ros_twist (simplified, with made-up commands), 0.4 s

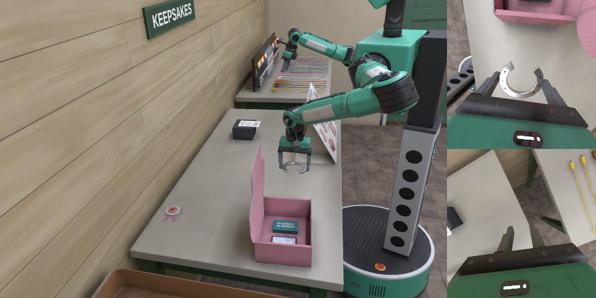R 697 -288 272, 28 2 -96, 8 -100 1, 34. L 224 535 148, 1 0 -100, 95 32 1, 93. Base. Camera -300 1610 861, 56 -69 -46, -80 -59 -8

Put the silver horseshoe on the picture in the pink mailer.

right_twist: {linear: {x: 0.000, y: 0.000, z: 0.000}, angular: {x: 0.00, y: 0.00, z: 0.00}}
right_gripper: {position: 0.034}
left_twist: {linear: {x: -0.184, y: 0.210, z: 0.031}, angular: {x: 0.00, y: 0.01, z: 0.10}}
left_gripper: {position: 0.084}
cmd_vel: {linear: {x: 0.000, y: 0.000}, angular: {z: 0.000}}
